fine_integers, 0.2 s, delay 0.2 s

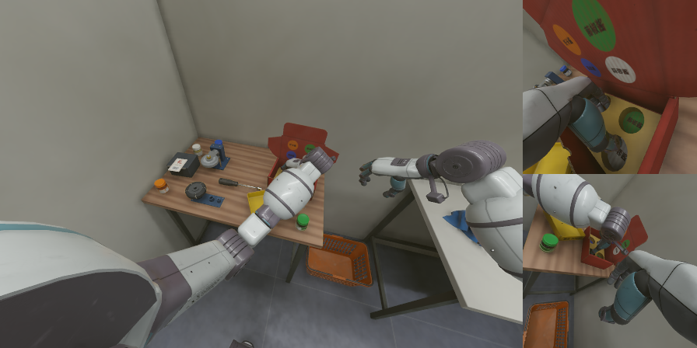R 661 -200 206, 22 -12 -97, 47 88 0, 56, tips 22 20 153, 30 96 155, 6 97 154. L 755 102 25, 0 1 -100, -55 -83 -1, 63, tips 22 -15 153, 29 -99 154, 6 -97 154. Base. Head 22 46. Camera 138 30 682, 65 26 -72, 37 -93 0
66082,-19993,20572,6998,28083,-885,5585,2173,2020,15327,2968,9620,15477,599,9671,15431,75485,10186,2520,-30017,9080,-8,6271,2158,-1472,15320,2938,-9868,15438,625,-9698,15435,0,0,0,3826,7993

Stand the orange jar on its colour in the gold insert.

66082,-19993,20581,6997,28082,-885,5620,2181,2006,15326,2967,9715,15493,595,9678,15435,75486,10191,2536,-30014,9078,-8,7185,2159,-1121,15322,2938,-10416,15444,624,-10345,15434,-2,20,0,3822,7991
